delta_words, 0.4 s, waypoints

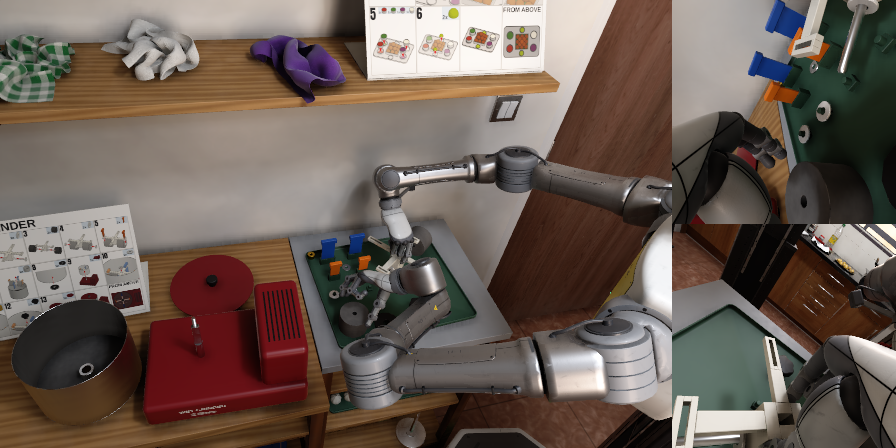R 258 1000 975, 2 100 -1, 36 -2 -93, 18, tips 15 28 133, 15 77 135, 7 48 68, -11 46 60. L 132 1012 782, -46 84 -30, 54 0 -84, 99, tips 9 7 134, 25 -109 135, 7 -109 136, -11 -43 71. Base. Camera 1915, 5 67 74, 100 -7 0

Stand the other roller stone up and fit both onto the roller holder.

R right 2 down 2 away 2 tipaway 0 close 15t510541482i507457481m500500500r500499501 L left 1 down 1 near 2 tipnear 1 tipleft 1 open 1t500500500i500500500m500500500r500500500 B500500500
